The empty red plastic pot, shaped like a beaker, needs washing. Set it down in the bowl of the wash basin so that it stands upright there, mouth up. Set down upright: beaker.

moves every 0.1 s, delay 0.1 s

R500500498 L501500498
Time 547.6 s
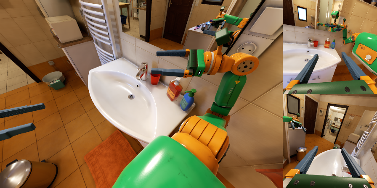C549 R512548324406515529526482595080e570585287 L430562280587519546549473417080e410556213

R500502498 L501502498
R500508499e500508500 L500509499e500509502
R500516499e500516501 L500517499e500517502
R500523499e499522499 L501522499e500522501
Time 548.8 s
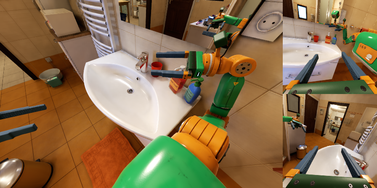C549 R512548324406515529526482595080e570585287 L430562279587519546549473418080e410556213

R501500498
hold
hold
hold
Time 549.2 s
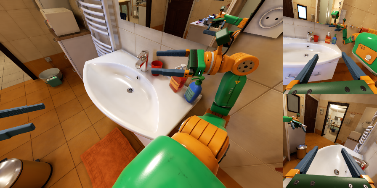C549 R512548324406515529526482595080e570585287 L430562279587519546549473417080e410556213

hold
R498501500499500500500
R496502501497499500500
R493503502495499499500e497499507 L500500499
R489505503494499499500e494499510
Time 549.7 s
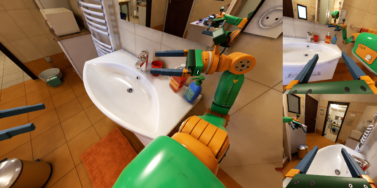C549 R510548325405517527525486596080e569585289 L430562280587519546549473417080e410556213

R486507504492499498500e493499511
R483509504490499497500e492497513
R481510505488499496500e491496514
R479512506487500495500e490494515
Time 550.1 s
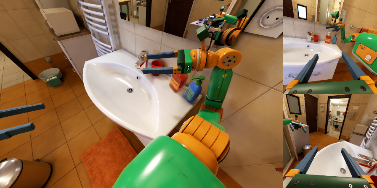C549 R502552328406525522523500597080e566583294 L430562280587519546549473417080e410556213

R477513506487501493500e490493516
R477515506487503492500e490491516
R478516507487505490500e490489516
R480518509488507489500e489487516
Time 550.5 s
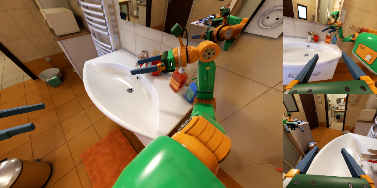C549 R492559331411541519527516595080e562579301 L430562279587519546550473418080e410556213

R483519511489510488500e489486515
R487520512490513487500e491484513
R492520515491515487500e492483512
R498520518493518487500e494483510
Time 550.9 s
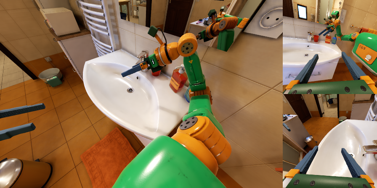C549 R485567336423559524544523587080e559574306 L430562279587519546549473418080e411556213

R504518521495521488500e496482508
R510516523497523489500e498482506
R516515525499524489500e500484504
R522513526500525490500e500484503
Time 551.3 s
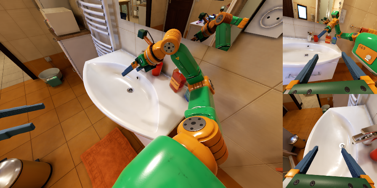C549 R489575347449574543576516563080e557564310 L430562279587519546549473417080e411556213

R526510526502526492500e503485501
R530507526504526494500e503487500
R532505524504525495500e503488500
R533503521505523496500e504490499
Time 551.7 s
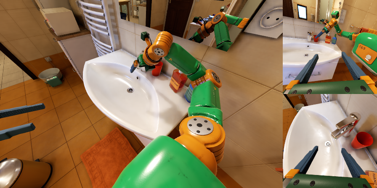C549 R501579359476576560595506531080e558558310 L430562279587519546549473417080e411556213

R533501518506521497500e504492499
R531501515505520497500e503495500
R528500513505517498500e501496500
R524500510505515498500e502496499 Le499500502
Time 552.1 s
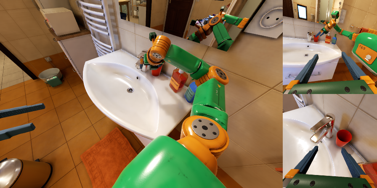C549 R514580367498572570600501502080e561555309 L430562279587519546549473417080e411556213

R520500507504512499500e501497499
R516499504503509499500e500499499
R511499502502506499500e500500500
R506499501e499500500
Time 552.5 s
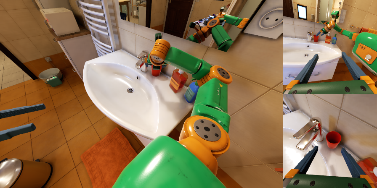C549 R521580369509568572599500488080e562555308 L430562279587519546549473417080e410556213

R502499499501501500500e499500500
Re498500500
hold
R500500499
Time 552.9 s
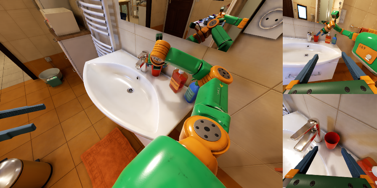C549 R521580369509568573599500487080e562555308 L430563279587519546549473417080e411556213

R501502502499502500500
R503509509498507500500
R505516516498511501500
R506520520497513501500
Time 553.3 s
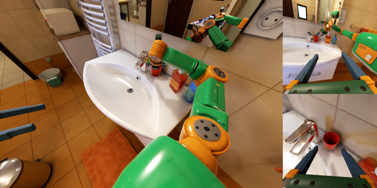C549 R522584374516570570597500478080e558556310 L430563279587519546549473417080e410556213

R506521521497512501500
R505520520
R505519519501502500500
R506517516
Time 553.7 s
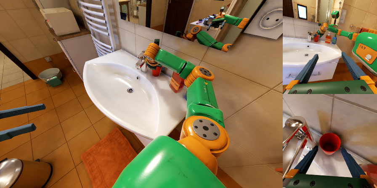C549 R525593383523572565594500467080e551559313 L430563279587519546549473418080e411556213

R505515513
R504511511
R502508508
R501504503
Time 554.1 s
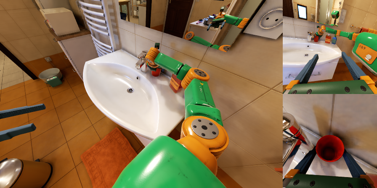C549 R527598389524572565594499467080e550560313 L430562279587519546549473418080e410556213

hold
hold
hold
hold
hold
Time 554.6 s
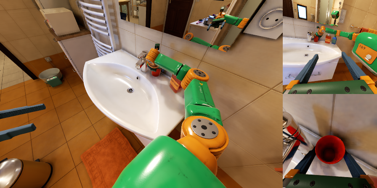C549 R527599389523572566594500467080e550560313 L430563279587519546549473417080e411556213

R500499498
hold
L501500498
R500499498
hold
R500499498500500500460
R500499498500500500460
R500500499501500500460
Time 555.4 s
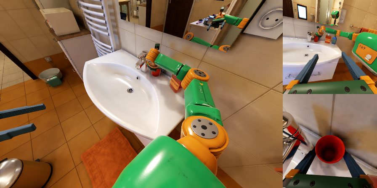C549 R527599389523572566594500467067e550560313 L430563279587519546549473417080e411556213

R501500499501500500490
R501500498500500500490
R500493494500500500490
R499484488
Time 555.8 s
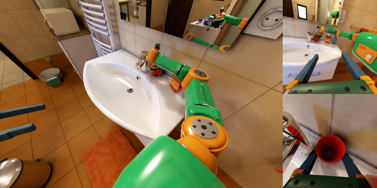C549 R527599389523571566594500467067e550560313 L430563279587519546549473417080e411556213

R497479477500498500500
R494477466499497500500
R489482459499496500500
R483489455499494499500
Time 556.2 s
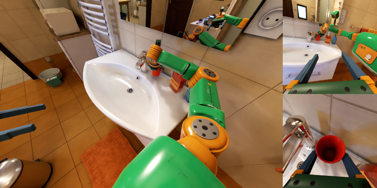C549 R524590377520571568596501471067e555558311 L430562279587519546549473417080e410556213

R476499456499493499500e500497501
R470508461498494500500e491500505
R464516470498493500500e480505509
R460522480499492500500
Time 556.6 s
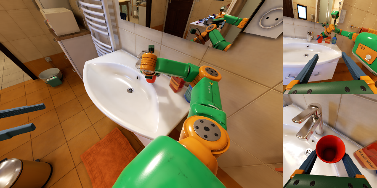C549 R513590360514570570598500480067e556556311 L430562279587519546549473417080e410556213

R458526491499492500500
R457527500499493500500
R459528509500493501500
R461529516500492502500
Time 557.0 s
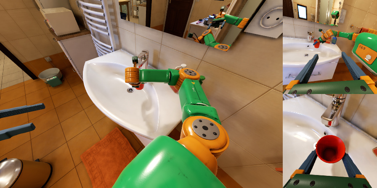C549 R493603359507571570600499492067e540563316 L430562279587519546550473418080e411556213

R464528521500493502500
R468527525501495501500
R473528528
R480527527501498502500
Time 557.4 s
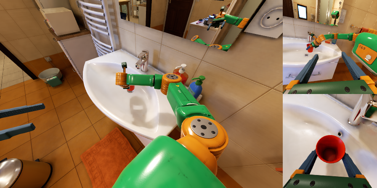C549 R479614368503572570600498498067e530567315 L430562279587519546550473418080e411556213

R488525523
R496523518
R501514511
R502505503
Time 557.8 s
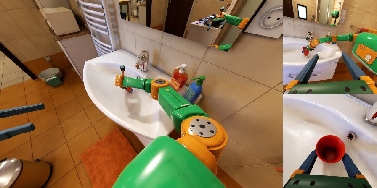C549 R475624378501571570600500499067e520571313 L430562279587519546550473418080e411556212

hold
hold
R504505502
R506511506
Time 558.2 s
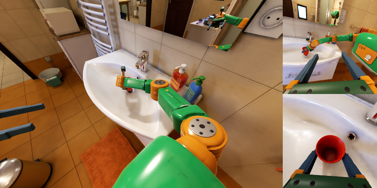C549 R475625379500571570600500500067e520572313 L430562279587519546549473417080e411556213

R506513505
R504512502
R503510500
R502508498
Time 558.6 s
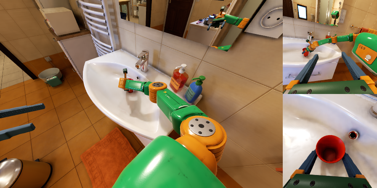C549 R477631381500571570600500500067e518574311 L430562279587519546549473417080e411556213

R501504498
hold
hold
hold
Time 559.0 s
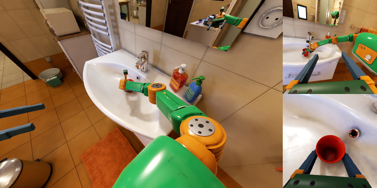C549 R477632382500571570600500500067e517575311 L430562279587519546549473417080e411556213

R501502499500500500513
hold
hold
hold
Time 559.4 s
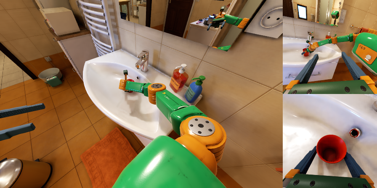C549 R477633381500571570600500499080e517575311 L430562279587519546549473417080e411556213

R501497496
R501489490
R501481482
R501472475499500499500
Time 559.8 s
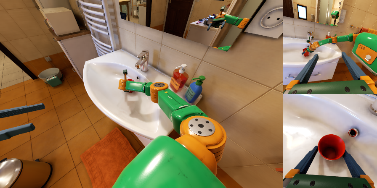C549 R477629377500571571600501500080e522574312 L430562279587519546549473417080e411556213

R501464472499500499500
R500459473
R500459478e505482505
R500463484
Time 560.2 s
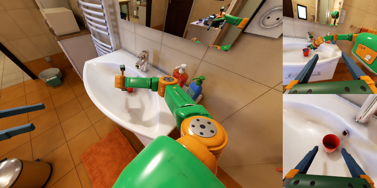C549 R477614367500571570600501500080e527569315 L430562279587519546549473417080e411556213

R501470490
R501484495
R501495498
hold
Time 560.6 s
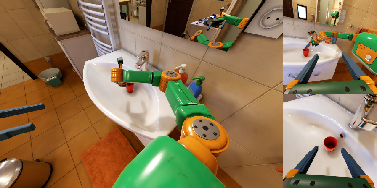C549 R477604364500571570600500499080e528564316 L430562279587519546549473417080e411556213

hold
hold
hold
hold
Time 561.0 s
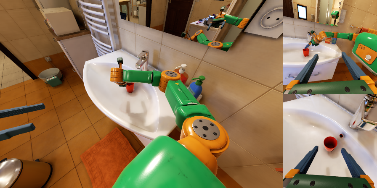C549 R477604364501571570600500499080e528564316 L430562279587519546549473417080e411556213

hold
hold
hold
hold
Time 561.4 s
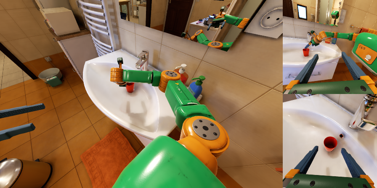C549 R477604364501571570600500499080e528564316 L430562279587519546549473417080e411556213

done
